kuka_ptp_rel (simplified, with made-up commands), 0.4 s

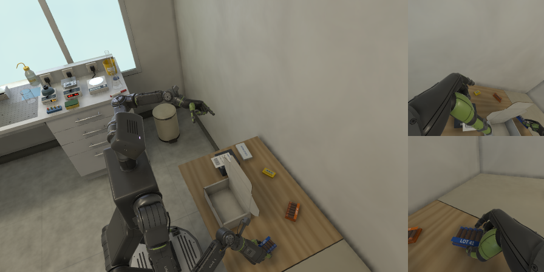R joints -10 47 1 127 5 -78 114, 443 -399 930, 62 19 -76, 27 -96 -2, 31, tips 15 16 125, 15 79 125, 6 45 62, -10 43 56, -22 42 51. L joints 19 86 -7 120 116 -35 50, 442 232 1199, 8 -90 -42, -100 -9 1, 71, tips 15 12 123, 15 -104 124, 6 -44 74, -10 -40 66, -22 -39 59. Torso joints 462. Base. Camera 78 -734 2106, 24 66 -71, 92 -40 -5

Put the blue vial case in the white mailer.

R: PTP_REL {A1 -11.35, A2 8.93, A3 11.11, A4 3.00, A5 16.44, A6 12.07, A7 -9.37}
R: GRIP(15.5)
L: PTP_REL {A1 0.33, A2 -0.14, A3 -0.07, A4 -0.04, A5 -0.18, A6 -0.27, A7 0.23}
L: GRIP(71.2)
SET_torso({t1 -0.9})
